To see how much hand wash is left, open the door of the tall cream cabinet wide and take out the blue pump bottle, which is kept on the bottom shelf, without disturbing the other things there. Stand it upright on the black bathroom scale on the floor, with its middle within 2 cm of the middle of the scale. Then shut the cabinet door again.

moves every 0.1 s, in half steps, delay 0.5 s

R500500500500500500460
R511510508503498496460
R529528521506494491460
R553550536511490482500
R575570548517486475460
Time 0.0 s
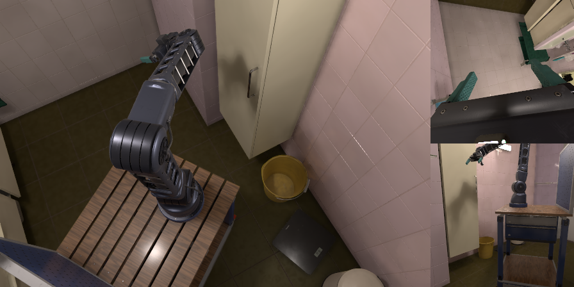C568 R432769454430559540447494415110e453685317

R589582550520484467460
R599586548521484461460
R602584541522484459460
R602580534522486457500
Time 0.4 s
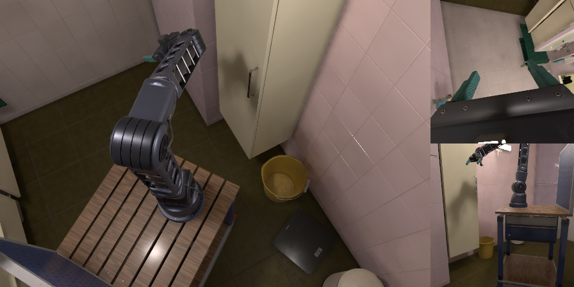C568 R436772456431561540449499414076e453684321

R601576528520488455500
R598570520520490455500
R597566513519492453500
R594562507519492453500
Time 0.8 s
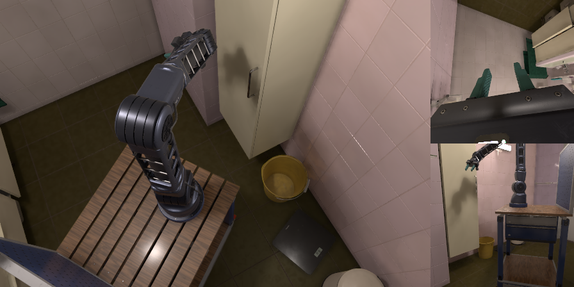C568 R453787465442570542460521411029e455684335

R593558502517494452500
R592552498517494452500
R590548494515496452500
R587544489515496452500
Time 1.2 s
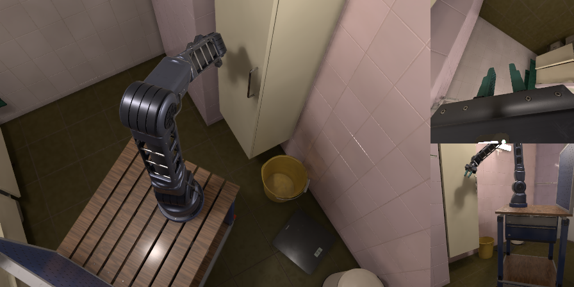C568 R467797468455577546472537412029e457684342

R584542486513498451500
R580538482511500451500
R579534478509500451500
R576532475507502450500
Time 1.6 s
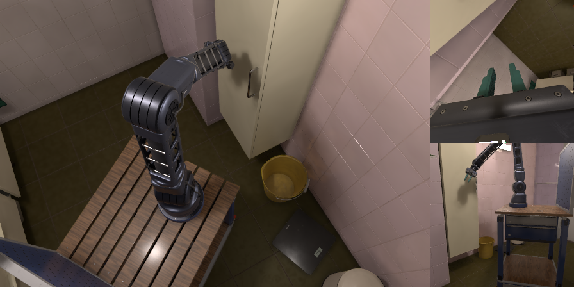C568 R484807467477582553489552415029e457684344

R568526473506502454500
R555522475503502460500
R547516476502502464500
R538514478499504469500
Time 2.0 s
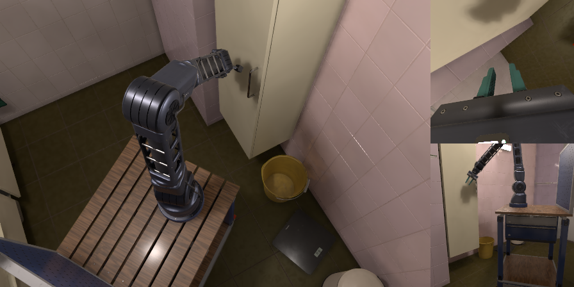C568 R495813465496582558502558418029e458684344

R530510481498504475500
R521508485497504481500
R516504491499502486500
R514504490500502486500
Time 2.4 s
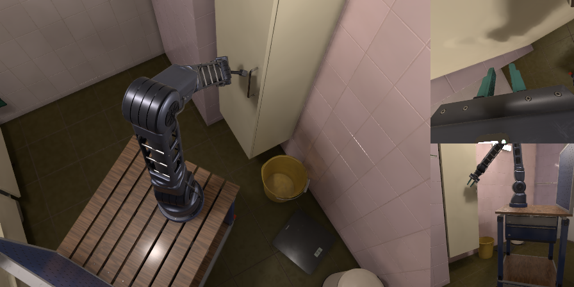C568 R505817461516579560516558420029e458684344

R514504490500502488500
R514504490500502486500
R516504489499502486500
R524506482494504477500
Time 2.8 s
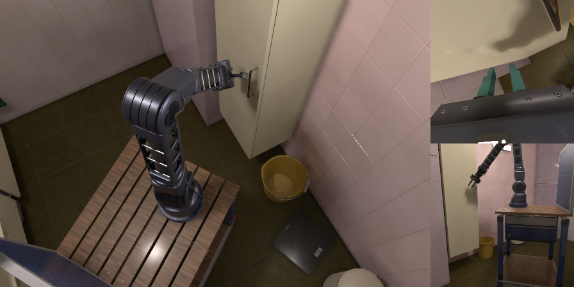C568 R510818458527577558521554419029e458684343

R532506471490506466500
R533506463485510459500
R530504459483512456500
R522500457479514458500
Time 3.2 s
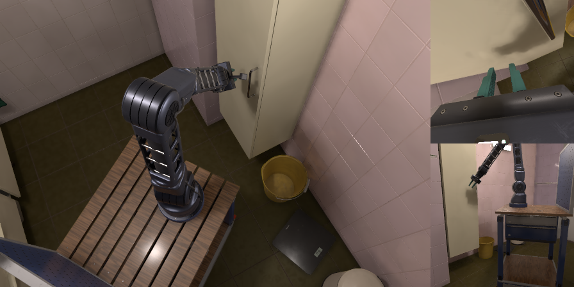C568 R512819456534574558525552418029e457684344

R518496458475516459500
R509494461472518463500
R505492462470520464500
R498490467469520468500
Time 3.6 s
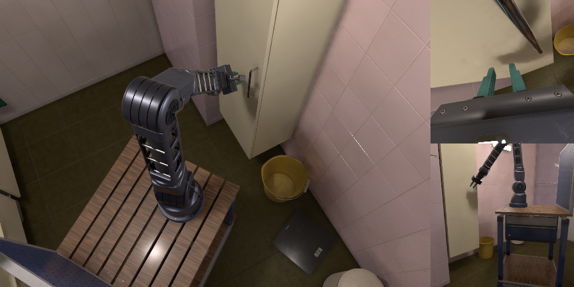C568 R516820452550570551530541414029e457684345

R495488471470520472500
R492490476473516479500
R491492482478514484500
hold
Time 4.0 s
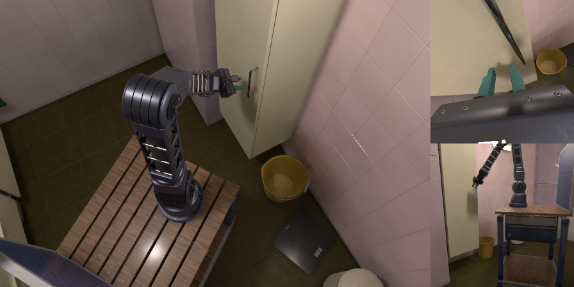C568 R519819445568563536529522407029e457684348

R497496495493504495500
hold
hold
hold
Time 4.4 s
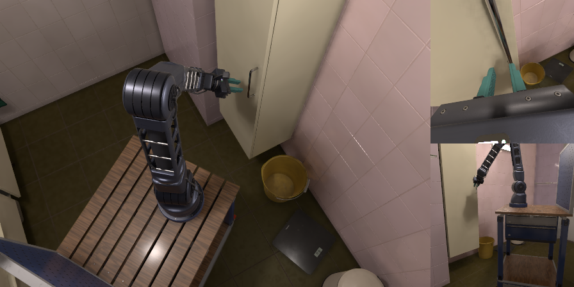C568 R517817441580557518521502402029e456685353

R515518497500508500500
R530534493500514500500
R548546492500516500500
R554546495500512500500e508516570
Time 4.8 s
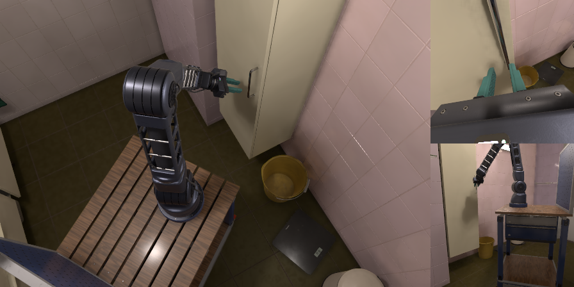C568 R517817440581556516520500402029e456685354

R555542500
R546536502
R532522502
hold
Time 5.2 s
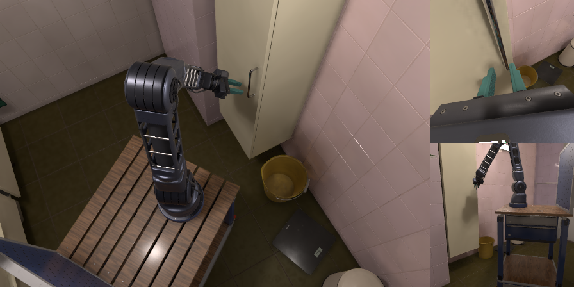C568 R521821440582556512514500401029e457686361

hold
hold
R500500500
hold
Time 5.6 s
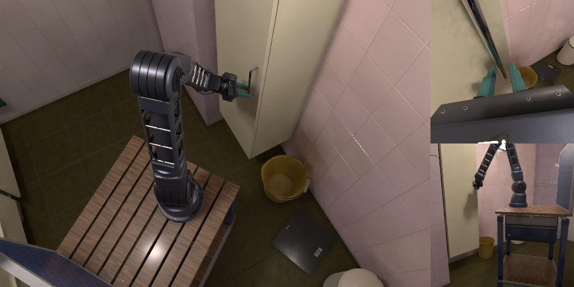C568 R529827440582557509511500401029e458689370

R500500500500500500472
hold
hold
hold
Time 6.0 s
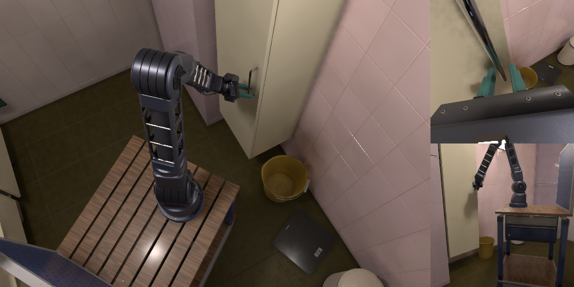C568 R529827440582556509511500401029e459689370

hold
hold
R492500497500502500500
R481500491
R458500484
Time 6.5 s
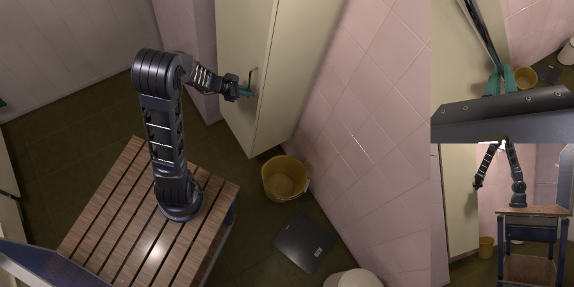C568 R529827440582557509512500401010e459689370

R437500477500502500500
R410500472500504500500
R386500469
R367500472500504500500
R358500479
R354500488500502502500
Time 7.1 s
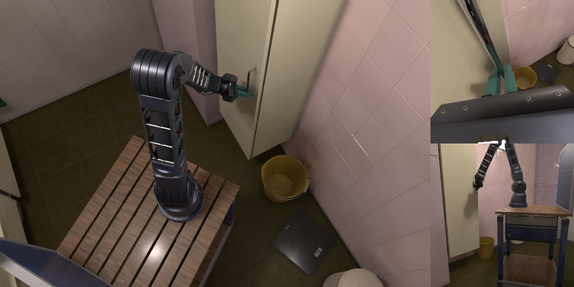C568 R524827438582556508510500400010e457688369

R352500496
R353500506500500502500
R351500516
R353500527
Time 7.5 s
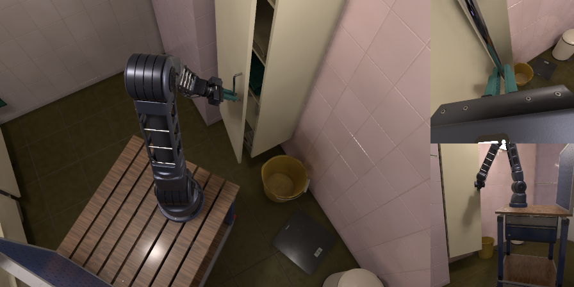C568 R508827434583556505507500400010e453687365

R354500535
R356500545500496500500
R358500554
R363500563500494500500
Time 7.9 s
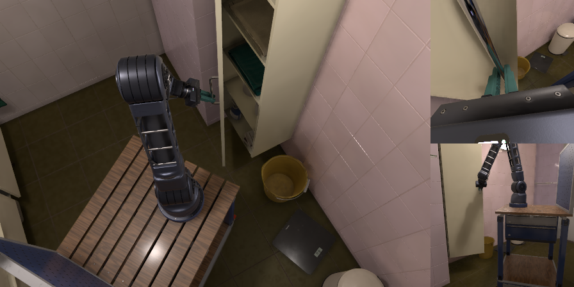C568 R481827434582557504505500400010e447688366

R367500572
R371500583500492502500
R376500592500492502500
R385500599500492502500e447538568
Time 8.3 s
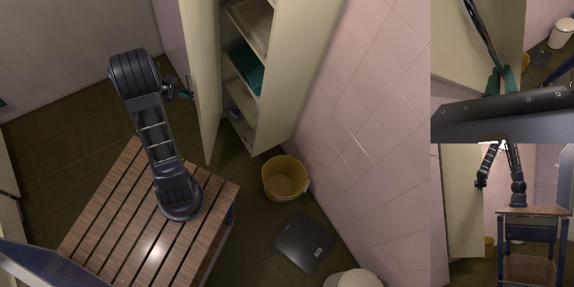C568 R458827440582556505505500400010e440691374

R392500607500490500500
R401500610500490500500
R413500612500488500500
R427500603500490502500
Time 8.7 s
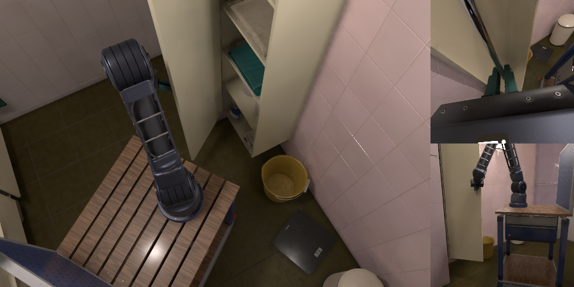C568 R440827451582556506507500400010e433696385

R444500587500490502500
R462500562
R479500537
hold
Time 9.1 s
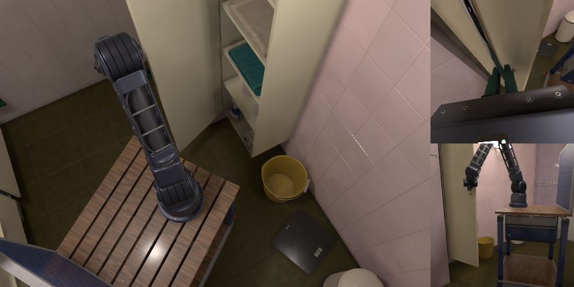C568 R423827468582556510511500401010e425703396

hold
hold
hold
R500500500498498500518
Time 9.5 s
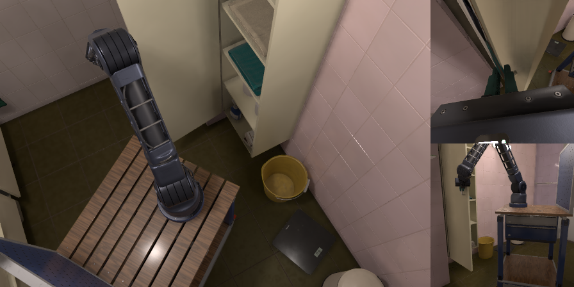C568 R413827482581557513515501401010e422707403

hold
hold
hold
hold
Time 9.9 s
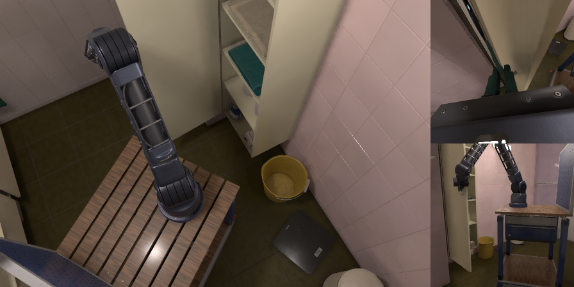C568 R413827482581557513516501401010e421708403

hold
R490492498
R470480495
R451476487500496500500
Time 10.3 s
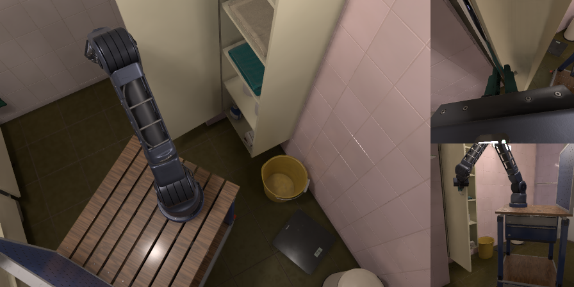C568 R413827482581557513516500401028e422707403

R441486477500492500500
R444510464500484500500
R452538453500476500500
R464564439500468500500
R482584428500460500500
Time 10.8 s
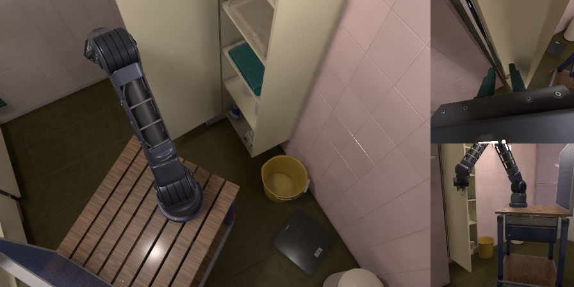C568 R411826482581557513517500401028e421707402

R506596420498458500500
R528598414498456500500
R551596418498460500500
R573590424496462499500
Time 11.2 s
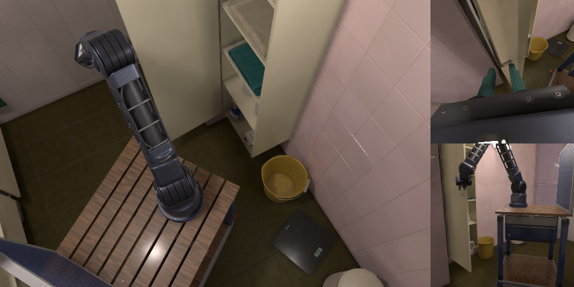C568 R401829475579557523528500404028e417707400

R588588439494466501500
R599588455492468501500e505510519
R606590476492472501500
R609592495490476500500
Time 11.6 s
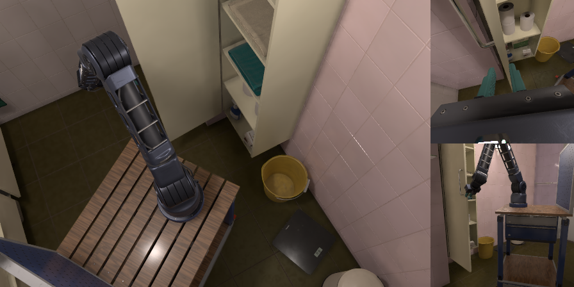C568 R404845462572556541550499413028e416706398

R609594513487478502500
R607594527487480502500
R603594539487482502500
R597596546489486502500
